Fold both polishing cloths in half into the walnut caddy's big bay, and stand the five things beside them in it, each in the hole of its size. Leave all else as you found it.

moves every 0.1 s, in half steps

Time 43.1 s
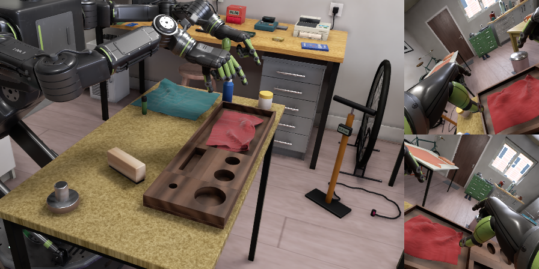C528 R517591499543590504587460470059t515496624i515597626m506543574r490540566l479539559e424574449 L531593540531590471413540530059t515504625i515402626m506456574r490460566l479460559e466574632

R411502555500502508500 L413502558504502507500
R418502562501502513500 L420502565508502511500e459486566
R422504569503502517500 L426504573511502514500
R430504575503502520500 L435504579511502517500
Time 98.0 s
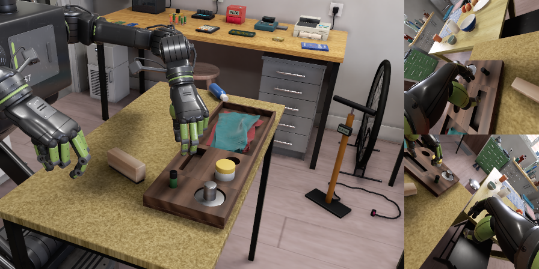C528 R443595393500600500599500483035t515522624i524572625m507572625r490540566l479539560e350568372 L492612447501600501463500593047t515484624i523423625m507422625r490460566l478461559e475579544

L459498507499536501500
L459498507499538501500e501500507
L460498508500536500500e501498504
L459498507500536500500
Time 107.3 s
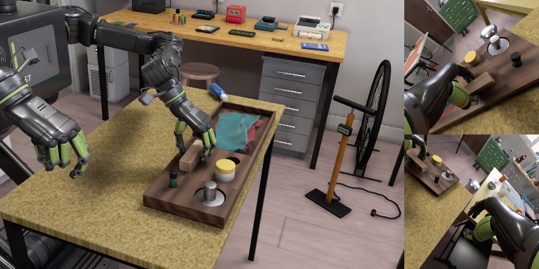C528 R443595393500600500599500483035t515522624i524572625m507572625r490540566l479539560e350568372 L500626460501600500406501534040t515481624i524425625m507425625r490459561l478460556e474584546

Lr500500504l500500503
Lr500500502l500500502
Lr500500502
Lr500500502
Ll501500501
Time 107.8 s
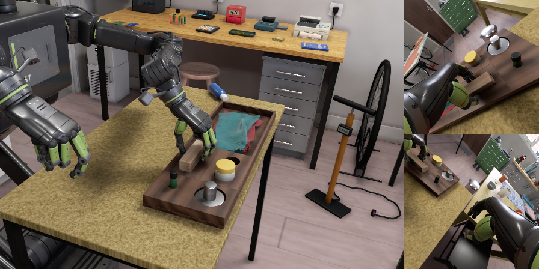C528 R443595393500600500599500483035t515522624i524572625m507572625r490540566l479539560e350568372 L500626460501600500406501534040t515481624i524426625m507425625r490459565l478460558e474584546

L497488503r500501501
L497476503
L499456507
L497442511
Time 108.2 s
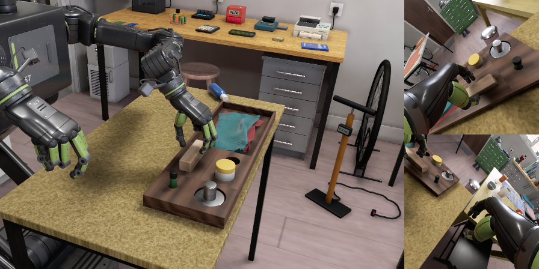C528 R443595393500600500599500483035t515522624i524572625m507572625r490540566l479539560e350568372 L500619461501600500406501534040t515481624i524426625m507425625r490460566l479460559e475582546

L497438523
L497444531
L498460530
L498476521
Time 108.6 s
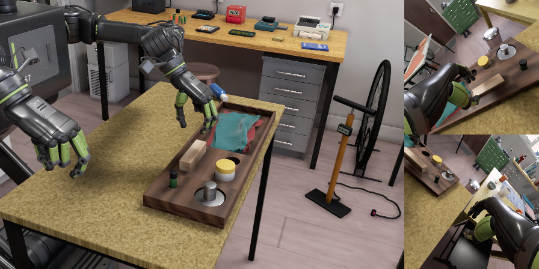C528 R443594393500600500599500483035t515522624i524572625m507572625r490540566l479539560e350568372 L499609466501600500406501534040t515481624i524426625m507425625r490460566l479460559e475577551

L497490511
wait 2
Lt500500501
Lt500503501i499495501m499504498
Lt500512502i497485502m498519487
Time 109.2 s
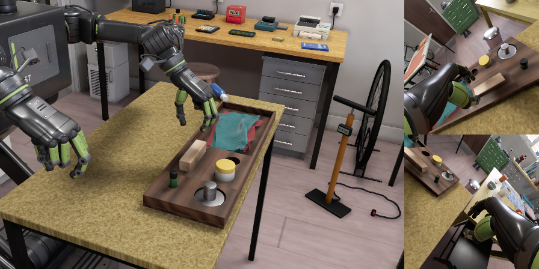C528 R443595393500600500599500483035t515522624i524572625m507572625r490540566l479539560e350568372 L499609467501600500406501534041t515481624i524425625m507426625r490460566l479460559e475576552

Lt500523501i495477501m499526471
Lt500526498i494477497m500524457
Lt501518497i495485496m501512469
hold
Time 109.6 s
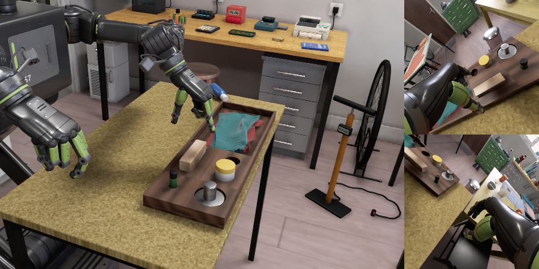C528 R443595393500600500599500483035t515522624i524572625m507572625r490540566l479539560e350568372 L499609467501600500406501534066t515509624i517399626m506457581r490460566l479460559e475576551

Li498495498m501501494
Lm501499495
L500498503t499495501i499506500
L501496510t500489501i500512500
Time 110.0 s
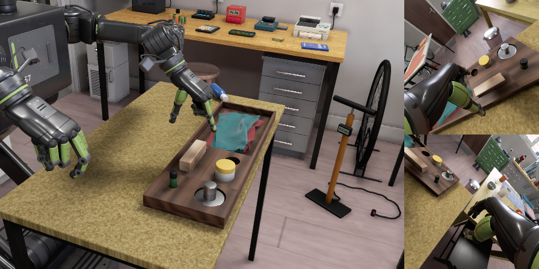C528 R443595393500600500599500483035t515522624i524572625m507572625r490540566l479539560e350568372 L499609467501600500406501534068t515511623i515399625m507456574r490460566l479460559e475576551

L503494520500498500500t500485501i500512500
L505498537500494500500t500487500i500512500e500496528
L511502557500488500500t500488500i500513500e498496544
Re500502500 L518506578500484500500t500487500i500513500
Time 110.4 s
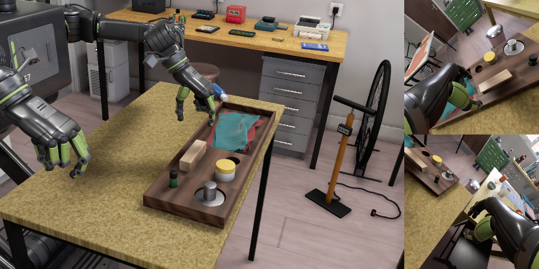C528 R443594393500600500599500483035t515522624i524572625m507572625r490540566l479539560e350567372 L501609475501600500404501529042t515493624i515417625m507456574r490460566l479460559e475576558

L521510592500482500500t500488500i500505500
L521510601500480500500t500491500i500505500
L522508602500480500500t500496499i501507499e483500576
L522512602500480500500t500499500i500502500e478498575
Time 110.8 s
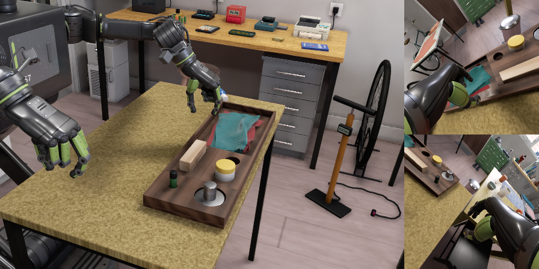C528 R443594393500600500599500483035t515522624i524572625m507572625r490540566l479539560e350568372 L506611496501600500401501514025t515481624i515426625m507456574r490460566l479460559e472578575

L522510602500478500500t500494499i500507499
L522510602501478501500t501484497i501515497m500500497r500500497l500500498
L522510602500480500500t500501500i500498500m499500500r500499500l500500501
L522510602500480500500r500500501
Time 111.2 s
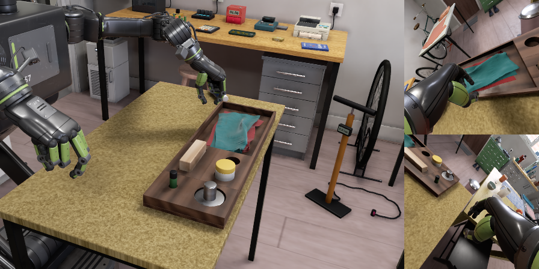C528 R443594393500600500599500483035t515522624i524572625m507572625r490540566l479539560e350568372 L511614518501600500400501498011t516472623i516436624m506456572r490460564l479460558e466579591

L522510602500478500500i499490502m500500502e461494563
L521510603500478500500t500503501
L522510602500480500500
L522510602500480500500
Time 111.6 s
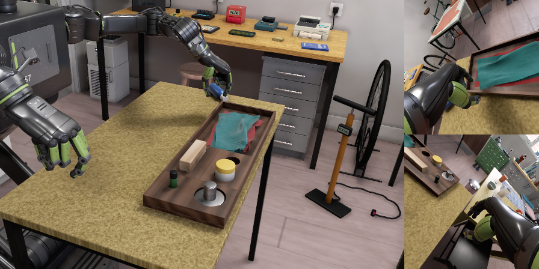C528 R443594394500600500599500483035t515522624i524572625m507572625r490540566l479539560e350568372 L516617541501600500402501482025t515481625i515426626m506456574r490460566l479461560e457578605

L522510602500480500500
L522510602500480500500
L521508595500480500500
L518508578500482500500
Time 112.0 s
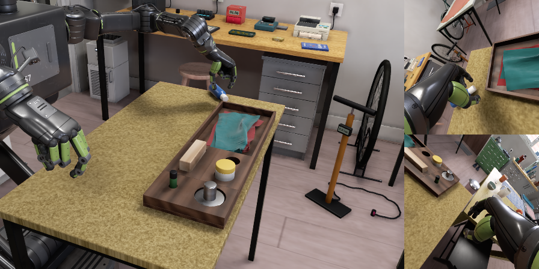C528 R443594394500600499599500483035t515522624i524572625m507572625r490540566l479539560e350568372 L521619563500600500406500467024t515481625i515426626m506456574r490460566l479460560e448578614

L512510561500488500500
L508514537500494500500
L503514517
L500508506
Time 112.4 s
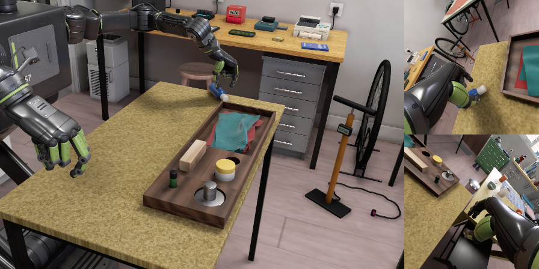C528 R443594394500600499599500483035t515522624i524572625m507572625r490540566l479539560e350568372 L524622572500600500408500462024t515481625i515426626m506456574r490460566l479460560e445578616

hold
hold
L499498499500498500500
hold
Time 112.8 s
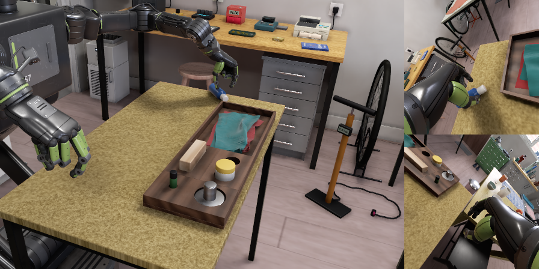C528 R443594394500600499599500483035t515522624i524572625m507572625r490540566l479539560e350568372 L524623572500600500408500461024t515481625i515426626m506456574r490460566l479460560e445578616

L500502500
L500508500
L499516499
L500526497
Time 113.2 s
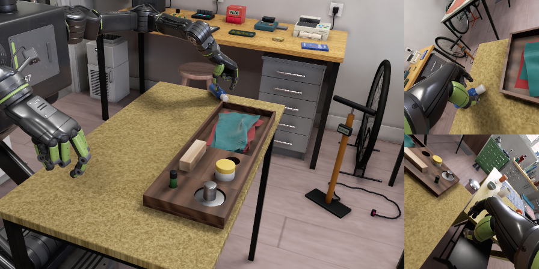C528 R443594394500600499599500483035t515522624i524572625m507572625r490540566l479539560e350568372 L524626572500600500408500461024t515481625i515426626m506456574r490460566l479460560e445578616

L500532497e503502497
L500532497e501500499
L499526499
L497520500
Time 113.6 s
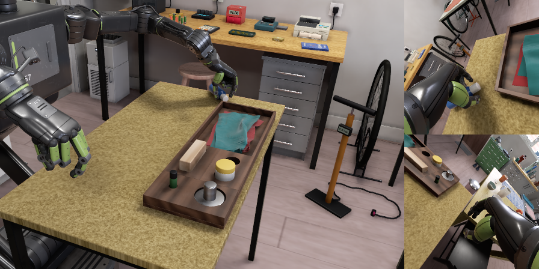C528 R443594394500600499599500483035t515522624i524572625m507572625r490540566l479539560e350568372 L524633572500600500408500461024t515481625i515426626m506456574r490460566l479460560e445579616

L499510501
hold
L500498500
Lt500493500i500505500
hold
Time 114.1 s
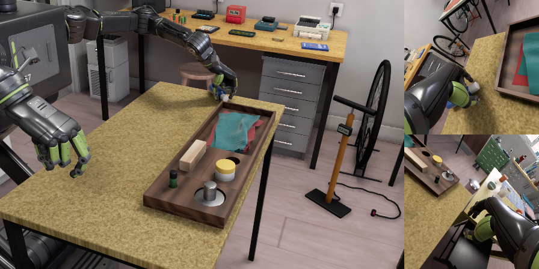C528 R443594394500600499599500483035t515522624i524572625m507572625r490540566l479539560e350568372 L524634572500600500408500461022t515479625i515427626m506456574r490460566l479460560e445579616

Lt500494500i500506500
Lt500495500i500506500
Lt500495500i500506500
Lt499495500i500506500
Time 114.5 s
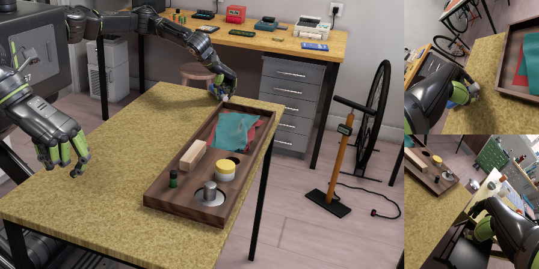C528 R443594394500600499599500483035t515522624i524572625m507572625r490540566l479539560e350568372 L524633572500600500408500461011t515471625i515434626m506456574r490460566l479460560e445579616

Lt499495500i500506500
Lt500496499i500505499l500500499
Lt501492497i501508497m500500498r500499498l500500498
Lt502489496i502511496m500500497r500500497l501500497
Lt501489497m500500497r500500497
Lt501488497i502511497m500500497r500500497l501500497
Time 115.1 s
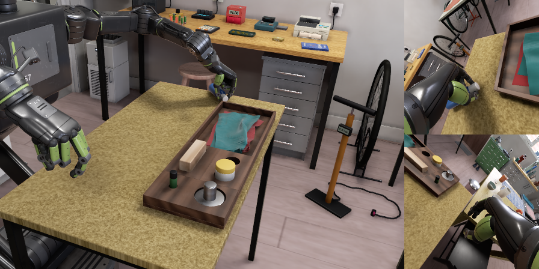C528 R443594394500600499599500483035t515522624i524572625m507572625r490540566l479539560e350568372 L524634572500600500408500461008t515470624i515437625m507456571r490460563l479460557e445579616

Lm500500497r500500497
Lt501489497m500500497r500500497l500500498
Lm500500497r500500497l500500498
hold
Lm500500497r499499497l500499498
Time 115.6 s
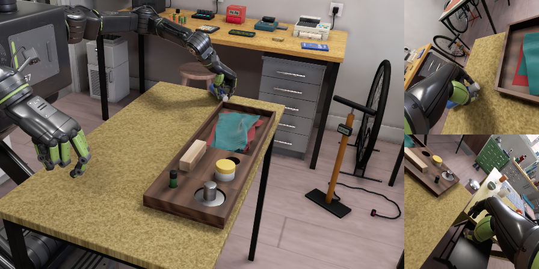C528 R443594394500600499599500483035t515522624i524572625m507572625r490540566l479539560e350568372 L524634572500600500408500461008t515470624i516437626m507456567r491460559l479460554e445579616

L499498499
Lm500500497l500499498
hold
Lm500499498r500498499l500499499
hold
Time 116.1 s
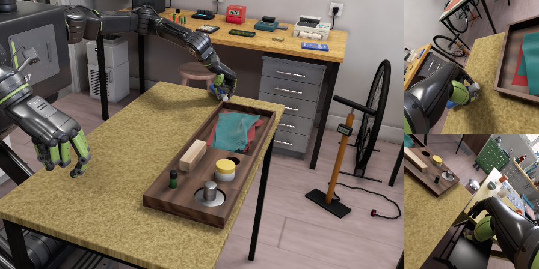C528 R443594394500600499599500483035t515522624i524572625m507572625r490540566l479539560e350568372 L524634572500600500408500461009t515470624i516437626m507455563r490458556l478458551e445579616

hold
L500490497
L500478497
L500466494
L500456494
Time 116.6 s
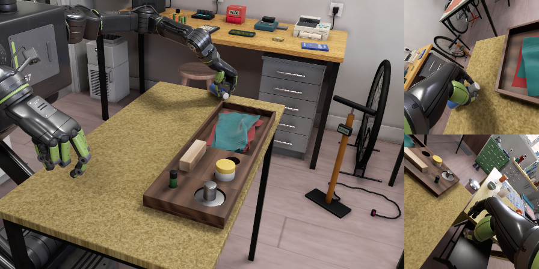C528 R443594394500600499599500483035t515522624i524572625m507572625r490540566l479539560e350568372 L524630571500600500408500461009t515470624i516437626m507455563r490458556l478458551e446579615

L500452494
L501450496
L499450499
L497452503
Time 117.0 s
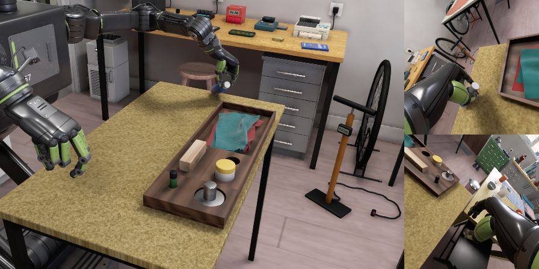C528 R443594394500600499599500483035t515522624i524572625m507572625r490540566l479539560e350568372 L525619570500600500408500461009t515470624i516437626m507455563r490458556l478458551e447577615

L494452508
L491454517
L487456524
L486462528
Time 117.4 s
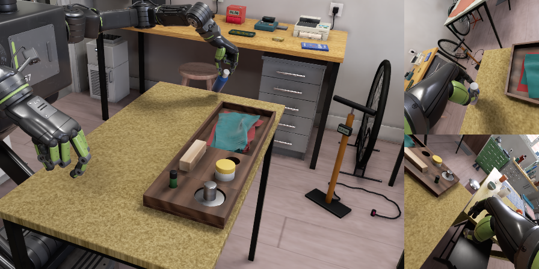C528 R443594394500600499599500483035t515522624i524572625m507572625r490540566l479539560e350568372 L523610573500600500408500461009t515470624i516437626m507455563r490458556l478458551e445574616

L487462527
L489462523
L490470518
L493478513
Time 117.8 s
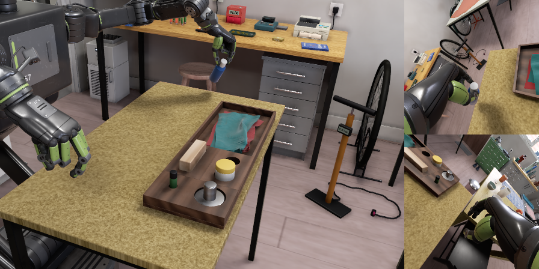C528 R443594394500600499599500483035t515522624i524572625m507572625r490540566l479539560e350568372 L521602579500600500408500461009t515470624i516437626m507455563r490458556l478458551e442573619

L497488506
hold
hold
hold
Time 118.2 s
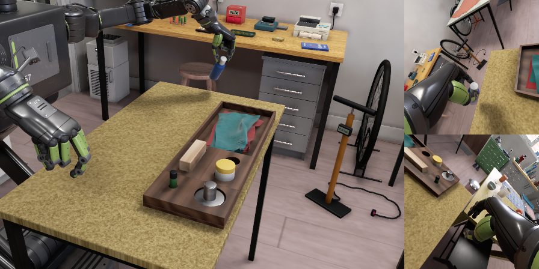C528 R443594394500600499599500483035t515522624i524572625m507572625r490540566l479539560e350568372 L521601579500600500408500461009t515470624i516437626m507455563r490458556l478458551e442572619

hold
L499488496
L499478490
L500466477499502499500
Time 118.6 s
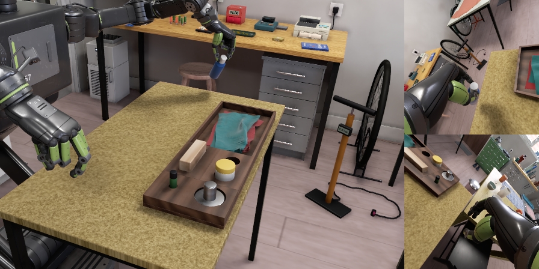C528 R443594394500600499599500483035t515522624i524572625m507572625r490540566l479539560e350568372 L521599579500600500408500461009t515470624i516437626m507455563r490458556l478458551e443572618

L500462460496504499500
Re500502500 L502474436490508499500t502489497i501511497r500499499e527492479
L503490415487510499500
L503498404484512499500
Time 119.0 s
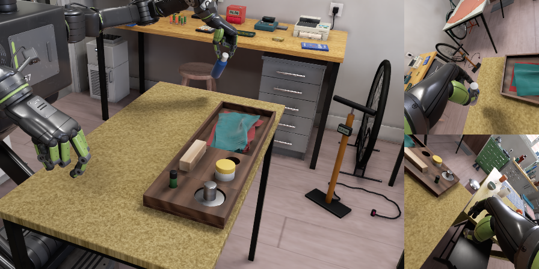C528 R443594394500600499599500483035t515522624i524572625m507572625r490540566l479539560e350568372 L521594565501600493406499466009t516470624i515437626m507455563r490457556l478458551e449571614

L503502398483512497500
L505502397482512496500
L505500397482512496500
L503500398482512496500e533504462
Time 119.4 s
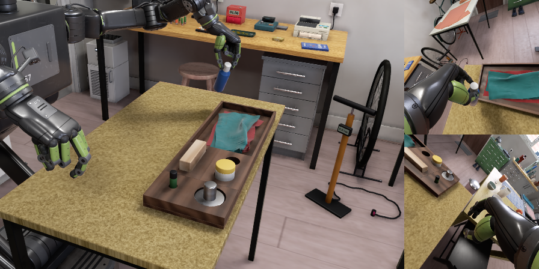C528 R443594394500600499599500483035t515522624i524572625m507572625r490540566l479539560e350568372 L523595542502598480403497475009t516470624i515437626m507455563r490457556l478458551e457573605

L503502398482512496500
L505502400483512497500
L503502398483514497500
L503500398482512496500
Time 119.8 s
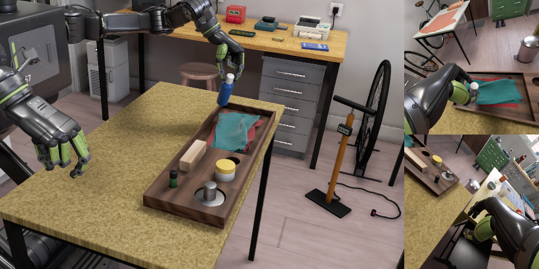C528 R443594393500600499599500483035t515522624i524572625m507572625r490540566l479539560e350568372 L524596518502594467401496485009t516470624i515437626m507455563r490457556l478458551e464575595

L503502398482512496500
L505502400482512496500e524510448
L505502400482512496500
L506502398482512496500
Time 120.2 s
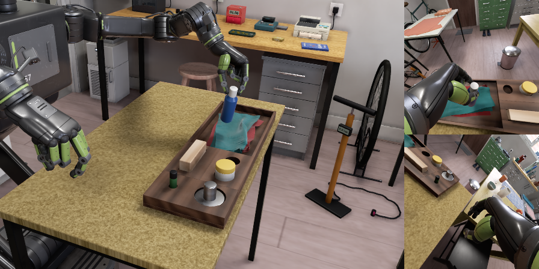C528 R443594393500600499599500483035t515522624i524572625m507572625r490540566l479539560e350568372 L525596494500589454400498495009t516470624i515437626m507455563r490457556l478458551e470578582

L503504398482512496500
L503502401482512496500
L505502408483510497500
L505506422486508497500t500489497e507512451
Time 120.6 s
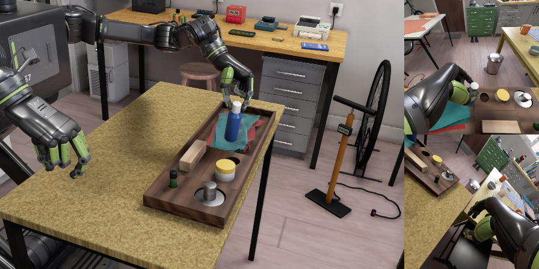C528 R443595393500600500599500483035t515522624i524572625m507572625r490540566l479539560e350568372 L526598472498582443400500504009t516470624i515437626m507455563r490457556l478458551e474582568

L502510442489506497500e504510462
L502514467494504497500e502510476
L499516487
L499508499
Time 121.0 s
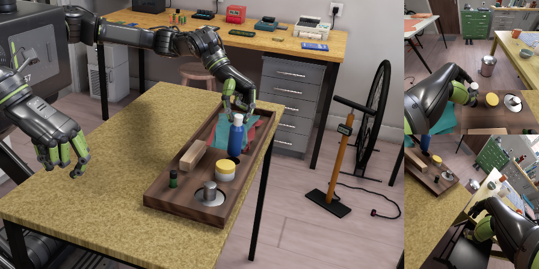C528 R443594393500600500599500483035t515522624i524572625m507572625r490540566l479539560e350568372 L526601462497579439400501507009t515470624i515437626m507455563r490457556l478458551e474584562

hold
hold
hold
hold
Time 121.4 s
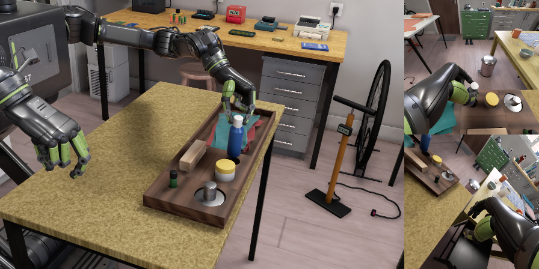C528 R443595393500600500599500483035t515522624i524572625m507572625r490540566l479539560e350568372 L526601462497579439400501507009t515470624i515437626m507455563r490457556l478458551e474584562

L499498504
hold
hold
hold
L499498501497500500500
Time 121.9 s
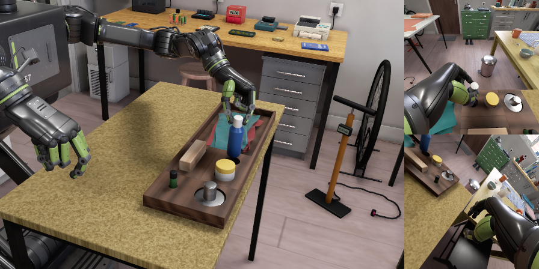C528 R443595393500600500599500483035t515522624i524572625m507572625r490540566l479539560e350568372 L526601462497579439400501507009t515470624i515437626m507455563r490457556l478458551e474584562

L497498500494500497500
L494498497494500494500
L493498496494500494500
L493500496494500497500
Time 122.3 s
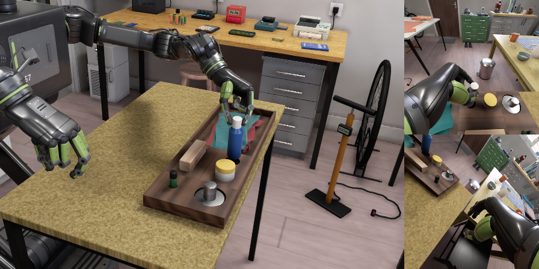C528 R443595393500600500599500483035t515522624i524572625m507572625r490540566l479539560e350568372 L526602461499577436400505507009t515470624i515437626m507455563r490457556l478458551e474586563

L494500497494500497500
hold
hold
hold
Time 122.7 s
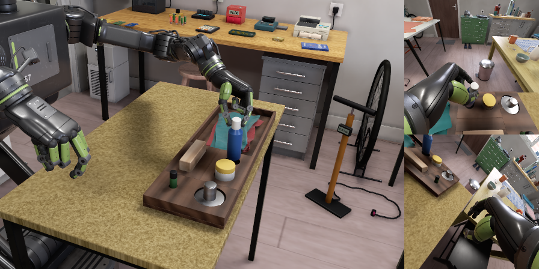C528 R443595393500600500599500483035t515522624i524572625m507572625r490540566l479539560e350568372 L525602460500575434400506507009t515470624i515437626m507455563r490457556l478458551e473588563

L499496504499500501500
L499496507494500503500
L501498510491500503500
L501498513491500503500
